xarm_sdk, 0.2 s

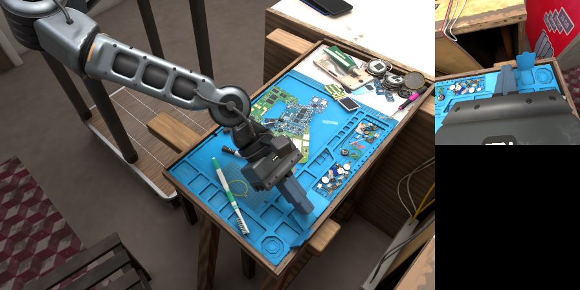R 927 -247 52, 79 -1 -62, -1 -100 1, 0. Camera 1038 -513 585, -48 39 -79, 71 70 -9
arm.set_servo_cartesian([926.7, -247.4, 52.1, 179.5, -52.0, 0.1])
arm.set_gripper_position(0)

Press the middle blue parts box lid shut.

arm.set_servo_cartesian([912.7, -247.9, 34.2, 179.6, -51.9, 0.0])
arm.set_gripper_position(3)
